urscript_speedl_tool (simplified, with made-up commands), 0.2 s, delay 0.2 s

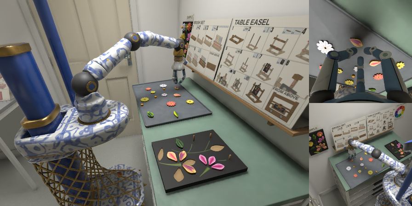R 147 395 1017, -1 100 0, 27 0 -96, 20, tips 0 -18 146, 15 9 147, -15 9 146. Base. Camera 470, -3 49 87, 100 6 0

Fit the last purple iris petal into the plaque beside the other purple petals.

speedl(in_tool([0.000, -0.003, 0.027, -0.02, -0.02, 0.00]), a=5)
rq_move(219)
set_thumb([0.000, 0.000, 0.000])
set_index([0.000, 0.000, 0.000])
set_middle([0.000, 0.000, 0.000])
set_base([0.000, 0.000, 0.00])
